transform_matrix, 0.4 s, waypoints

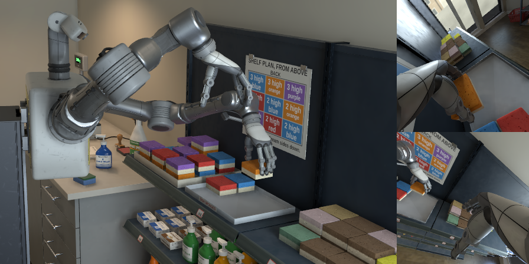R 466 -316 416, 0 0 -100, 100 0 0, 104, tips 9 -10 133, 25 112 135, 7 113 135, -11 113 131. L 700 -23 121, -1 1 -100, -18 98 1, 93, tips 10 4 134, 25 -106 136, 7 -105 135, -11 -104 131. Base. Camera -85 -1800 733, 30 92 -25, 95 -30 3
right matrix: 0.001 1.000 -0.002 0.466 1.000 -0.001 0.000 -0.316 0.000 -0.002 -1.000 0.416; gripper: 0.104; thumb: 0.009 -0.010 0.133; index: 0.025 0.112 0.135; middle: 0.007 0.113 0.135; ring: -0.011 0.113 0.131
left matrix: -0.983 -0.185 -0.009 0.700 -0.185 0.983 0.006 -0.023 0.008 0.007 -1.000 0.121; gripper: 0.093; thumb: 0.010 0.004 0.134; index: 0.025 -0.106 0.136; middle: 0.007 -0.105 0.135; ring: -0.011 -0.104 0.131
base: 0.000 0.000 0.000

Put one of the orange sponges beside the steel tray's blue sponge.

right matrix: 0.000 1.000 -0.001 0.466 1.000 0.000 -0.001 -0.314 -0.001 -0.001 -1.000 0.417
left matrix: -0.982 -0.188 0.000 0.703 -0.188 0.982 0.000 -0.028 0.000 0.000 -1.000 0.069; gripper: 0.094; thumb: 0.010 0.004 0.133; index: 0.025 -0.107 0.136; middle: 0.007 -0.107 0.135; ring: -0.011 -0.108 0.131
